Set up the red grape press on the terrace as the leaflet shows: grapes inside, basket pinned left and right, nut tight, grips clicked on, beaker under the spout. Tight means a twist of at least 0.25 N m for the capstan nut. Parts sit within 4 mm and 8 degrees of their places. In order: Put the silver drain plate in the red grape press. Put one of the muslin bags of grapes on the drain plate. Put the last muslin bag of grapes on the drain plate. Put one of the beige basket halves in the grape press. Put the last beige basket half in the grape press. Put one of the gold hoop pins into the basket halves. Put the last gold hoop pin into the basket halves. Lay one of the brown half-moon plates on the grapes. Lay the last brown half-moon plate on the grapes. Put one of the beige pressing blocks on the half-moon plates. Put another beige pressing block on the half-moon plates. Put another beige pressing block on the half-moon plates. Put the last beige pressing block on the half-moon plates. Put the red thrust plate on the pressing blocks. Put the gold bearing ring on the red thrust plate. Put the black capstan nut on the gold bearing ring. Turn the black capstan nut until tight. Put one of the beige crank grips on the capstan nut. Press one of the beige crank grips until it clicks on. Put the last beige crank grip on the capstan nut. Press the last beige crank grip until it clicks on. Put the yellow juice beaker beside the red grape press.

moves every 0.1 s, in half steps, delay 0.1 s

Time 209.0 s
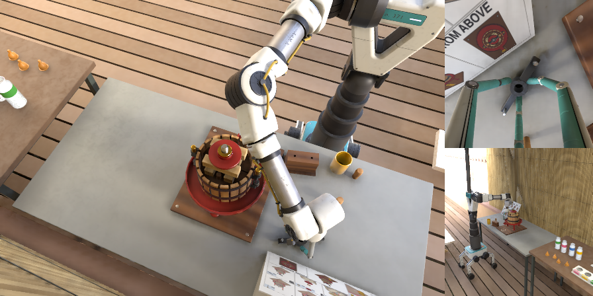C562 R563771309500600500493500600039t500474699i521513700m477514700e519652371

Rt500505499i496497498m506496498
Rt500511497i488493496m513492496
Rt500512497i486491495m515491496
R502484501t500512497i486491495
R502462501
R492430509
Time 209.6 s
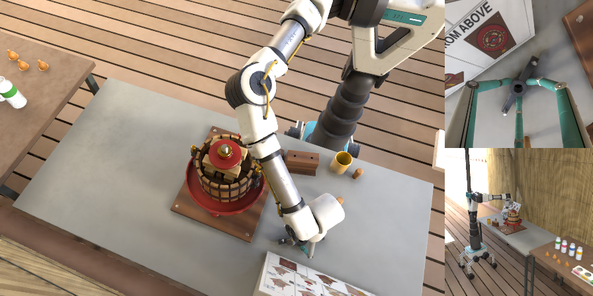C562 R563771309500600500493500600034t500476699i518511699m480513699e519652371

R476398521t500513497i485490495m515490495
R457376537t500514496i483489494m517488494e442422549
R444366546t500516496i481488493m519487493e434420563
R436364552e433418572
R433366553503498499500t500516495e435430580
